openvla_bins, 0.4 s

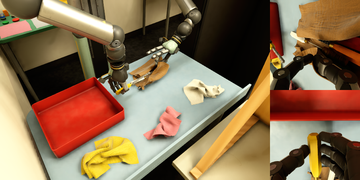R -71 -3 899, 2 66 75, -67 -55 50, 15, tips 0 -17 145, 23 15 147, 0 15 147, -23 14 146. L 133 -154 1066, -61 77 18, 57 26 78, 0, tips 0 5 146, 23 -98 133, 0 -9 148, -23 -98 133. Base. Camera 714, -2 -71 -70

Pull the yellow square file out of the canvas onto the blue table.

128 128 128 128 128 128 1 128 128 128 128 128 128 128 128 128 128 128 128 130 130 132 128 128 128 0 128 128 128 128 135 133 128 128 128 128 134 132 128 128 128
